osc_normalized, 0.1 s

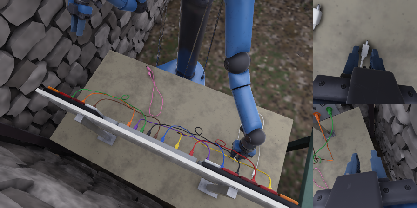R 466 -300 385, 67 0 -74, 0 -100 0, 26. L 442 614 23, 23 8 -97, 33 -94 0, 26. Base. Camera 743 393 1042, -27 -26 -93, -59 81 -5

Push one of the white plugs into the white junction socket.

[0.000, 0.000, 0.000, 0.000, 0.000, 0.000, 0.44, 0.000, 0.000, -0.005, -0.013, 0.002, -0.002, 0.99, 0.000, 0.000, 0.000]
